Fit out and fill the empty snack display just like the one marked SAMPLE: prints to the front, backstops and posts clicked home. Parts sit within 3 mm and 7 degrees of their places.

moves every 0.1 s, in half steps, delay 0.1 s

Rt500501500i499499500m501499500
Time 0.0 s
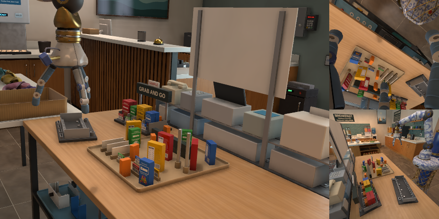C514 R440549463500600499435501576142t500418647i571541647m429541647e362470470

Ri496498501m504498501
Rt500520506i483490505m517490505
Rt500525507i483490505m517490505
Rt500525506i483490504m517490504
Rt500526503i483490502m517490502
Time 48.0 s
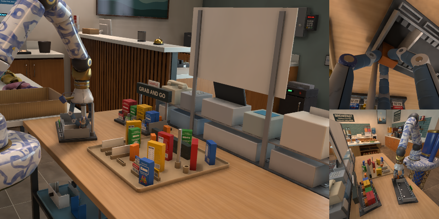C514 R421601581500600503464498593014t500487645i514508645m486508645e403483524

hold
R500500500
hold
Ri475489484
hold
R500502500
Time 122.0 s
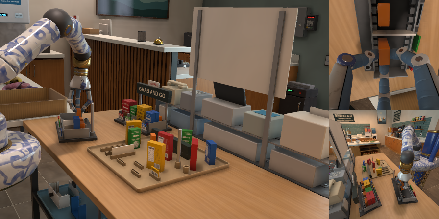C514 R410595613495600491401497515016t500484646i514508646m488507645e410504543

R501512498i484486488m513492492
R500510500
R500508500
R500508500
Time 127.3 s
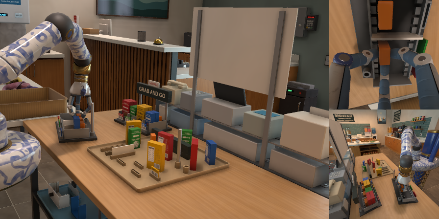C514 R410602613495599490401497515021t500481645i517510645m486509644e411507545

R505434493500502500500
R518406478503506499500
R533396459503512499500t500499501i501500501m497501501
R552406436501520498500t500498501i502501501m496501501
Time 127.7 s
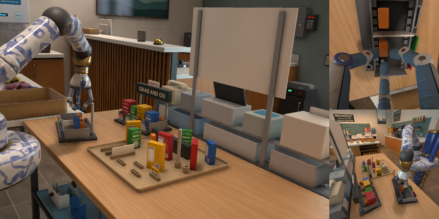C514 R412590611496600491402497517021t500481645i517510645m486509644e410501540

R565426416500526500500t500498502m496502502
R577448402503530499500t500498501m497501501
R580466398503532499500m498501501
R583480394501534498500t500499500
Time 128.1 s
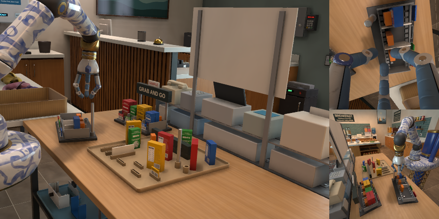C514 R425574594496600495406498534026t500479646i518511646m483510646e410487523

R584490393501534498500
R584498393499534497500
R584506393501534496500
R582516396501532496500
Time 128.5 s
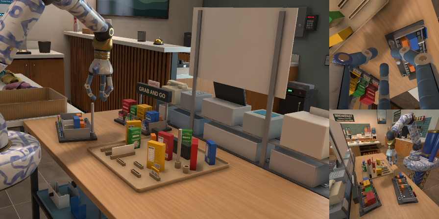C514 R442571572496600498417498556027t500478646i518511646m482511646e409479507

R579526396501532496500
R577544400499530497500
R571562408499528497500
R554586428499522497500
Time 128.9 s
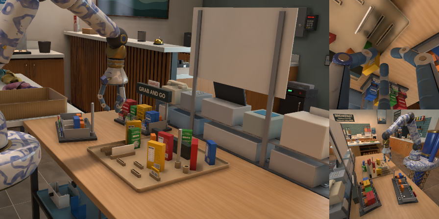C514 R459577550498600500432499574027t500478646i518511646m482511646e411478499

R537598450501516496500
R519588472499508497500
R507566490
R500534500
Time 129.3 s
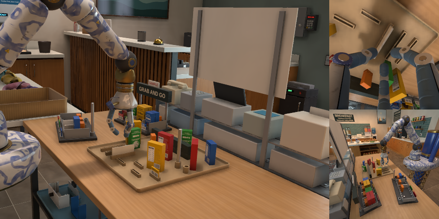C514 R468596539499600500442499581027t500478646i518511646m482511646e420483497

hold
hold
hold
R500500500t500503500i498499500m502499500
